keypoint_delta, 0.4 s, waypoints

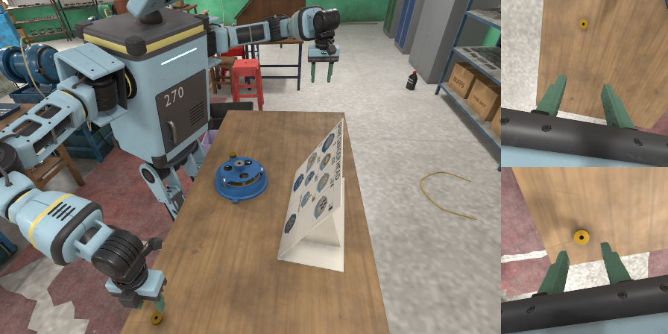R -283 657 323, 0 100 1, 99 0 -14, 46. L 252 426 1083, 0 100 0, -99 0 13, 50. Base. Camera 745, -4 62 79, 100 6 0

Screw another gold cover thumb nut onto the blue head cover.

R494573501500500495501500503 L500500500 B500500500
